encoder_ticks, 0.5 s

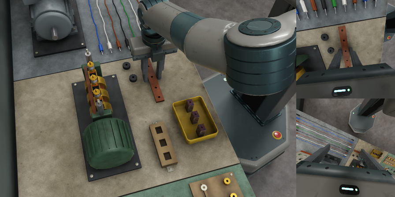R joints 125 64 -80 138 -48 105 -99, 322 -301 399, 0 0 -100, 0 100 0, 128. L joints 92 2 -116 99 -93 65 -8, 497 -82 13, 1 1 -100, -96 28 0, 34. Torso joints 728. Camera 809 380 763, -29 -45 -85, -85 52 2
3476,2778,1135,3615,1507,3237,919,128,3090,2067,732,3174,989,2786,1953,34,728

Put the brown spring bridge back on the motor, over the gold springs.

3476,2778,1135,3616,1507,3237,919,128,3101,2074,742,3184,998,2789,1952,0,728
